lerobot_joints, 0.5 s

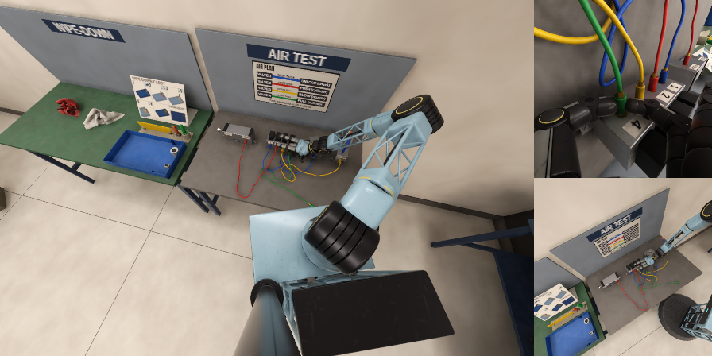R joints 50 84 33 99 61 16 -167, 709 -49 45, 40 61 -68, 27 63 73, 8, tips 0 -20 157, 30 118 163, 0 12 160, -30 126 156. Torso joints 813. Camera 1 196 1094, 45 -6 -89, -13 -99 0
{"j1.pos": 50.1, "j2.pos": 83.6, "j3.pos": 32.7, "j4.pos": 99.2, "j5.pos": 60.6, "j6.pos": 16.0, "j7.pos": -167.4, "grip.pos": 5, "thumb_x.pos": 0.0, "thumb_y.pos": -19.5, "thumb_z.pos": 156.7, "index_x.pos": 30.3, "index_y.pos": 118.3, "index_z.pos": 162.6, "middle_x.pos": 0.0, "middle_y.pos": 11.6, "middle_z.pos": 159.8, "ring_x.pos": -30.3, "ring_y.pos": 125.5, "ring_z.pos": 156.1, "t1.pos": 813.1}

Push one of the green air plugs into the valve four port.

{"j1.pos": 60.4, "j2.pos": 92.1, "j3.pos": 44.5, "j4.pos": 101.7, "j5.pos": 57.4, "j6.pos": 1.5, "j7.pos": -172.3, "grip.pos": 0, "thumb_x.pos": 0.0, "thumb_y.pos": -6.8, "thumb_z.pos": 148.7, "index_x.pos": 30.3, "index_y.pos": 123.4, "index_z.pos": 157.5, "middle_x.pos": 0.0, "middle_y.pos": -12.0, "middle_z.pos": 144.2, "ring_x.pos": -30.3, "ring_y.pos": 125.3, "ring_z.pos": 156.2, "t1.pos": 813.2}
